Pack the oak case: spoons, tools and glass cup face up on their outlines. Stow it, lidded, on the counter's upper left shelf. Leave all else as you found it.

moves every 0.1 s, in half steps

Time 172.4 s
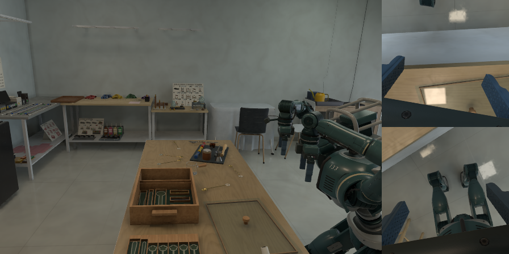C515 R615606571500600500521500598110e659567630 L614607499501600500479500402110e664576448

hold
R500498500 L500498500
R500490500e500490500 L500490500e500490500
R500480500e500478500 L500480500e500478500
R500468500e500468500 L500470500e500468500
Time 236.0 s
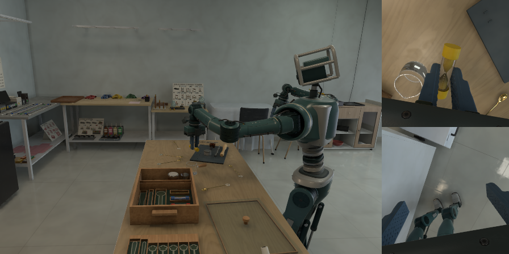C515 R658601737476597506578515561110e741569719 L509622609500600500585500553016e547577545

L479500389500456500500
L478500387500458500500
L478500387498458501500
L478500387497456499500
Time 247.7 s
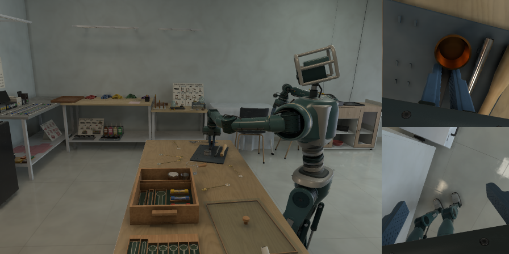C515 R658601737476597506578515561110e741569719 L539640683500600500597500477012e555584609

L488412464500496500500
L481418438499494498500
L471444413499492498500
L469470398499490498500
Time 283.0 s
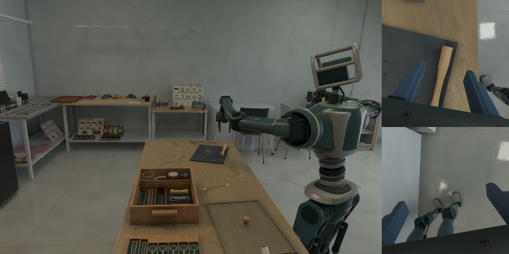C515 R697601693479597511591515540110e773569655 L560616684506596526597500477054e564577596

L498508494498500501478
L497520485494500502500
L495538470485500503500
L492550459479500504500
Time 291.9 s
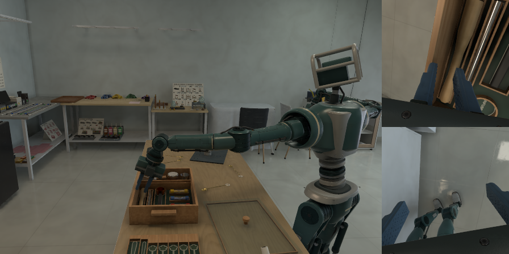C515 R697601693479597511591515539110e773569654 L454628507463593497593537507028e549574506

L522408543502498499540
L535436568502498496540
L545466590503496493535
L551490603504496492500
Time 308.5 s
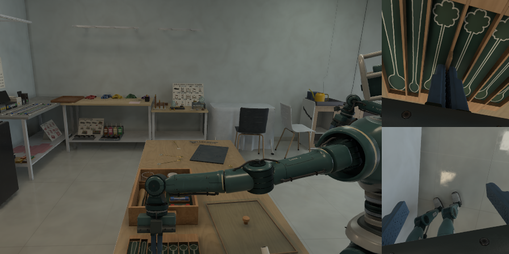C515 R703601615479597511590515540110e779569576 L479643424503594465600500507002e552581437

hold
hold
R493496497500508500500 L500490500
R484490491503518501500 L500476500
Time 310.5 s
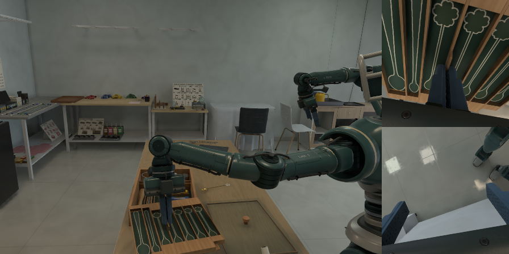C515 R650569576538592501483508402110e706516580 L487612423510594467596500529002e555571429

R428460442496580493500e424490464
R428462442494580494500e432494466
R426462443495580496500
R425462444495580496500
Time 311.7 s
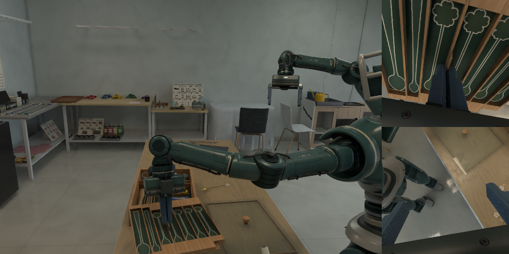C515 R600544542485586452406502533110e682511559 L487612423510594467596500529002e555571429

R427464462494570506500e500486471
R438468469496558505500e499490477
R457478478498542504500e498492479
R474488486499526503500
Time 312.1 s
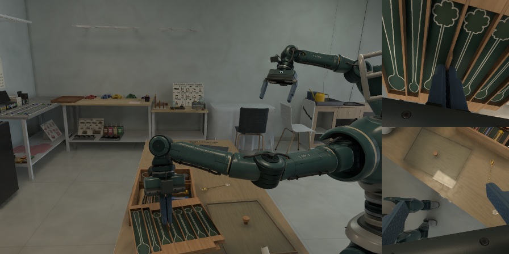C515 R589538536465584459425500566110e681509554 L487612423510594467596500529002e555571429

R489494495499512503500
hold
R501500502
R501502502500500500500
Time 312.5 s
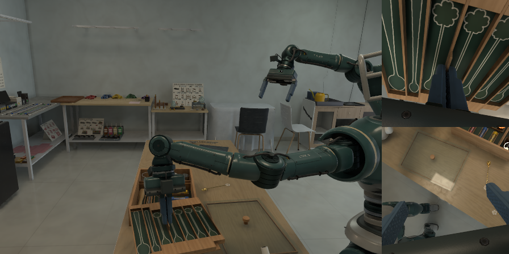C515 R588537535463584460427500568110e681508553 L487612423510594467596500529002e555571429

B501499499
B508497493
B521492482
B536486469
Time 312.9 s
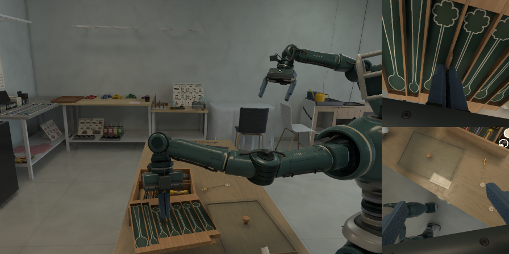C515 R588537543461584462429499571110e682508556 L484612434509594468597500526002e553571435

B547481459
B553478453
B553477453
B549479457
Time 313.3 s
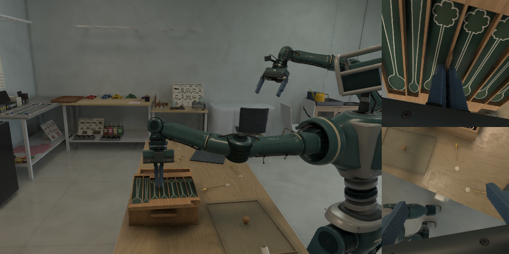C515 R593538579457584467439500579110e687508578 L475612485505594466599499513002e543571474

B539484466
B526490477
B510496490
hold
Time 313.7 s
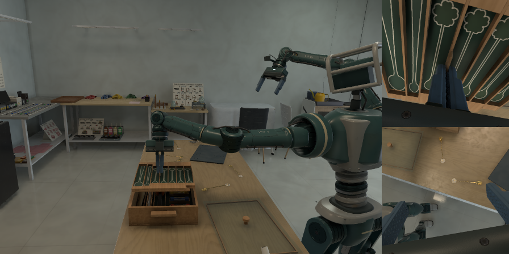C515 R596538594455584469444500583110e691508590 L473612507503594465600500507002e540571497

hold
R501498497
hold
hold
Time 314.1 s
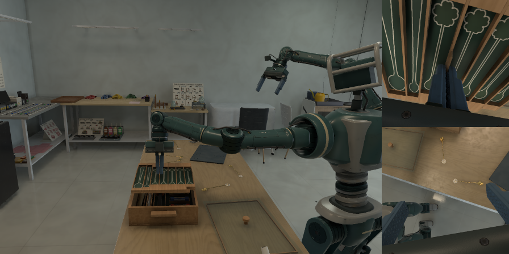C515 R596537593455584470444500583110e691508589 L473612506503594466600500507002e540571496

hold
hold
L501500502
L501504504
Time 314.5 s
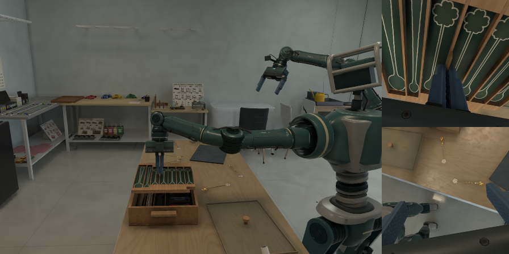C515 R596537593455584470444500583110e691508589 L473612506503594466600500507002e540571496

L502506503500502500500
L501508502
L500508500
L500510500
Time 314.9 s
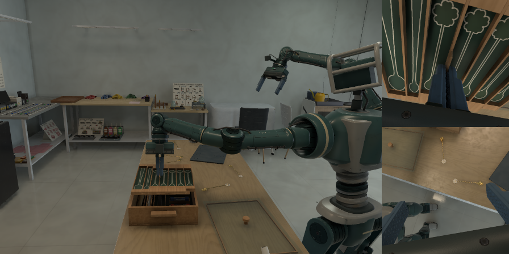C515 R596537593455584470444500583110e691508589 L473614506502594466600500506002e540572496

L500510500
L502510499
L502508499
L500508500
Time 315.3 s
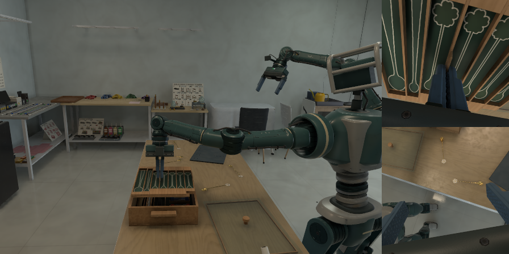C515 R596537593455584470444500583110e691508589 L473616506502594466600500506002e540572495

L501510502
L501510502
L500508500
L500510500
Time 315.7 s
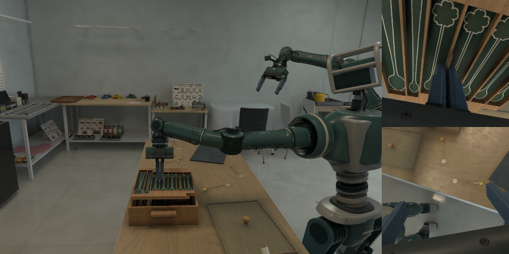C515 R596537593455584470444500583110e691508589 L473619506503594466600500506002e540572495

L501510502
L502510499
L502508499
L500508500
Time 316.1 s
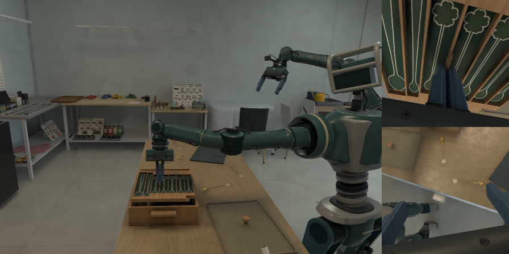C515 R596537593455584470444500583110e691508589 L473621506503594466600500506002e541573495

L501510502
L501510502
L500510500
L500508500
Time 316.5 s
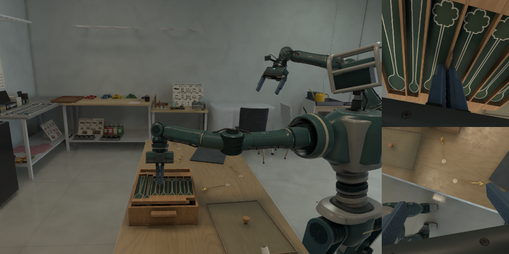C515 R596537593455584470444500583110e691508589 L473624506503594466600500506002e541573495

L500510500
L500510500
L502510499
L502508499
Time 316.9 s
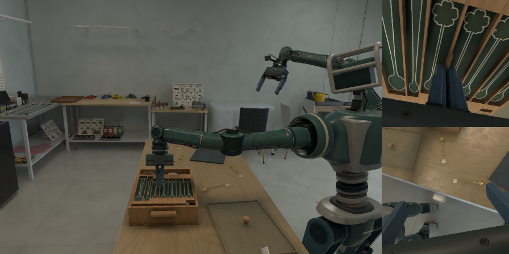C515 R596537593455584470444500583110e691508589 L473626506503594466600500506002e541574495

L501508497
L501508497
L502510499
L502508499
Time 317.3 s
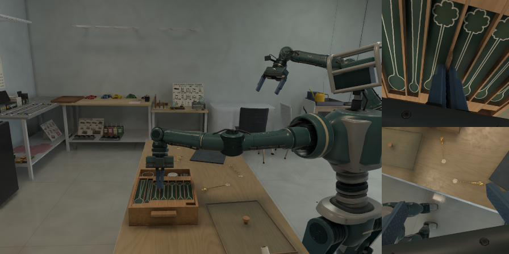C515 R596537593455584470444500583110e691508589 L473628506503594466600500506002e541574494

L502508499
L500510500
L500510500
L500510500
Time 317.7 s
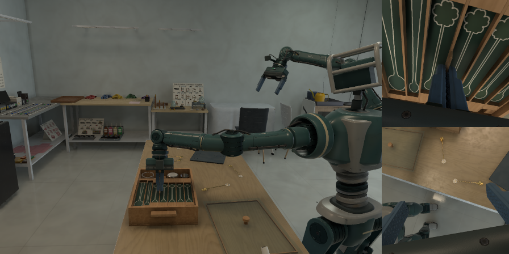C515 R596537593455584470444500583110e691508589 L473631506503594466600499506002e541574494

L500508500
L502510499
L500510500
L500510500
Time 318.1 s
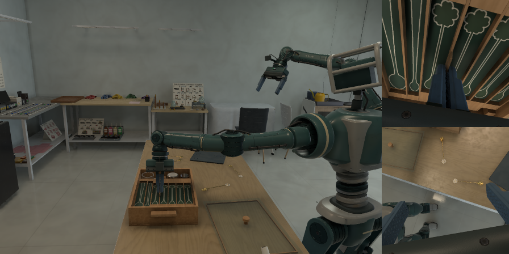C515 R596537593455584470444500583110e691508589 L473632505502594467600500507002e541574494

L500500500
hold
hold
L500500500500500500500
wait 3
L501502497
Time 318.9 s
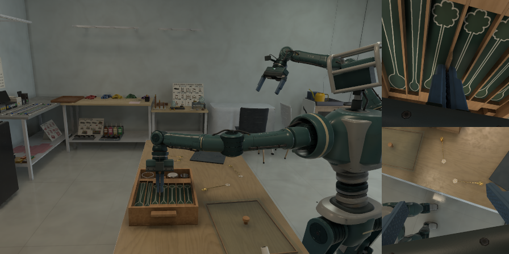C515 R596537593455584470444500583110e691508589 L473632505503594466600499506002e541575494

L501506497
L501510497
L500500500
hold
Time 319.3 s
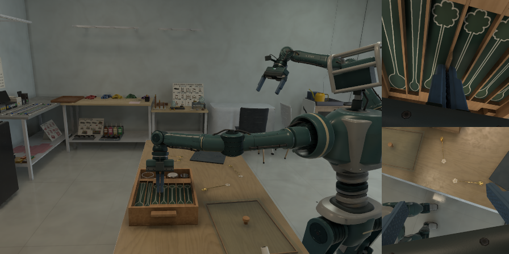C515 R596537593455584470444500583110e691508589 L473632505502594466600500506002e541575494

L499500498
hold
hold
hold
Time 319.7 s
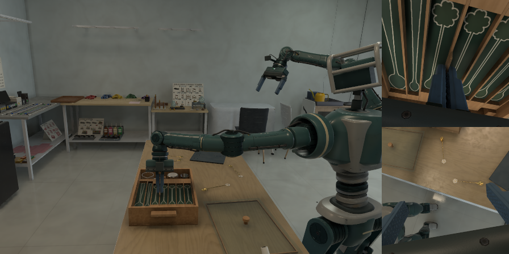C515 R596537593455584470444500583110e691508589 L473632505503594466600499506002e541575494

L500498500500500500500
L500502500
L500506500500498500500
L501510502
L501510502
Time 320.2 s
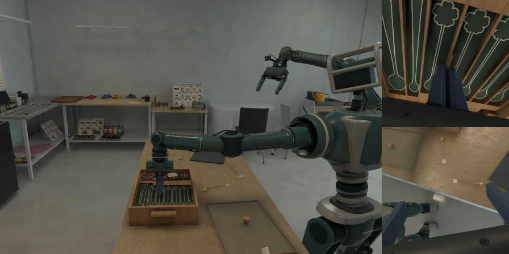C515 R596537593455584470444500583110e691508589 L473633505503594465600500507002e541575495

L500508500
L500498500502500499500
hold
hold
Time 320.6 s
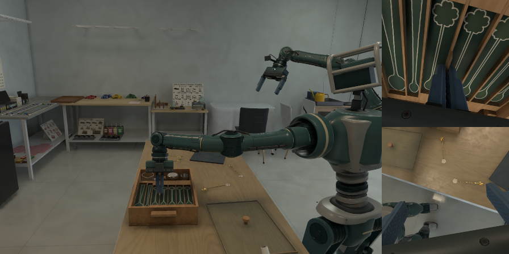C515 R596537593455584470444500583110e691508589 L473633505503594465600499507002e541575495

hold
hold
hold
L500500500501500502511
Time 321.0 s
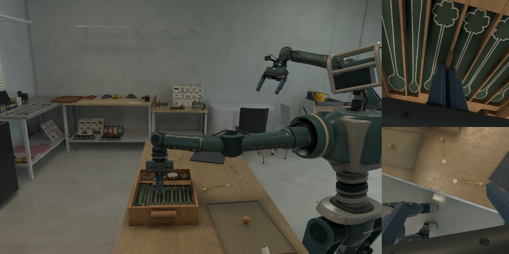C515 R596537593455584470444500583110e691508589 L473633505503594465600499507002e541575495

hold
hold
hold
R507504503 L500496500
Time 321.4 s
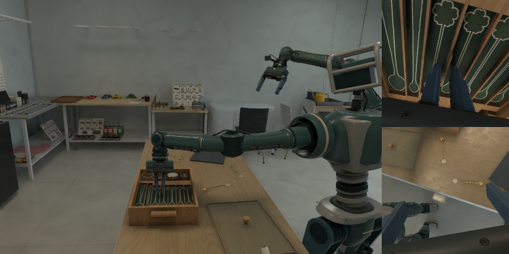C515 R596537593455584470444500583110e691508589 L473633505502594466600500507013e541575494

R517508508502500499500 L500484500
R539518515503502498500 L509464506502492499500
R563530526507502496500 L522442514507480500500
R584542533508502494500e583482520 L538442525511462502540
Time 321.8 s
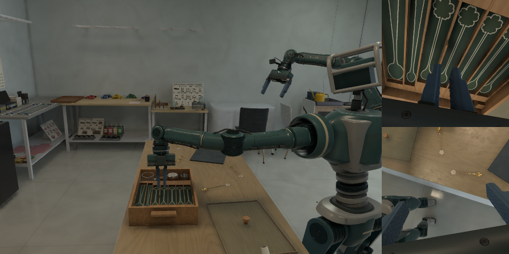C515 R605542597457586473445498583110e699506591 L476624507505595470599500517013e541573493

R596548537511502495500e595492531 L554458538517442503540
R599550537511502495500e599504537 L562480550518430505540
R600550539510502493500e597510534 L565494555520426508532
R602552538509504492500e592516530 L567500554518424512500
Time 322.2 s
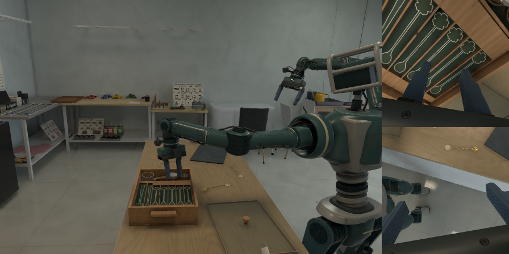C515 R626553605459589480446494584110e719506598 L489620517511598486579500561045e544569484

R602552538510504493500e590520524 L565502551516424513500
R602552538510502493500e589528522 L563502552514424514500
R601550541512502492500e588536523 L561502553513424516500
R600550539511502491500e587546526 L560500551509424518500
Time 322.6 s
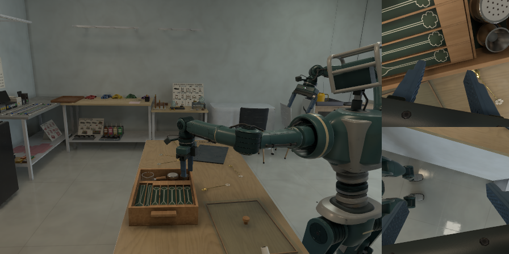C515 R648564614463592489448489585110e739512603 L502621528502600499535500593055e550564473

R600550539509502492500e586548517 L560500547508426519500
R600552539509504492500e585554513 L559500545505426518500
R600552539510504493500e583558505 L560500544501424519500
R600552539512502492500e582568503 L555500540498428518500
